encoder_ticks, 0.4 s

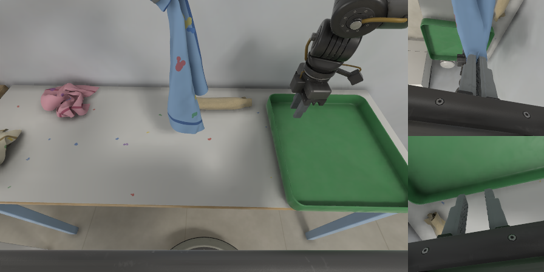R joints 114 35 -117 106 -72 15 70, 518 -271 141, 0 0 -100, -100 2 0, 26. L joints 136 30 -95 102 -61 39 89, 483 76 450, 14 -50 -86, 98 -2 17, 3. Torso joints 645. Base. Head 0 55. Camera 122 0 570, 57 0 -82, 0 -100 0
3340,2441,712,3255,1231,2215,2850,26,3593,2386,963,3206,1356,2493,3064,3,645,0,0,2048,2049,2673

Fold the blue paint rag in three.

3340,2441,712,3255,1231,2215,2851,26,3568,2331,979,3216,1387,2459,3135,4,645,0,0,2048,2049,2673
